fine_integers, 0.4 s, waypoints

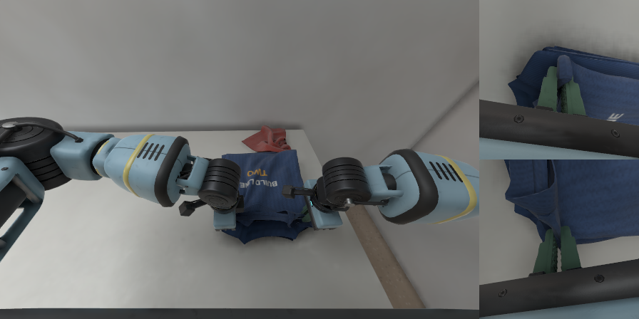R 407 -191 864, 15 2 -99, 99 5 15, 7. L 406 35 863, 15 0 -99, 99 5 15, 7. Base. Head 0 46. Camera 192 0 1318, 70 0 -72, 0 -100 0
40659,-19147,86405,20907,22106,1716,679,40604,3495,86251,20892,21916,1551,698,0,0,0,10,7977

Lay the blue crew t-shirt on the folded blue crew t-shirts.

40152,-18932,85964,21369,22503,854,484,40351,3933,85849,21287,22347,711,433,-6,0,2,9,7993
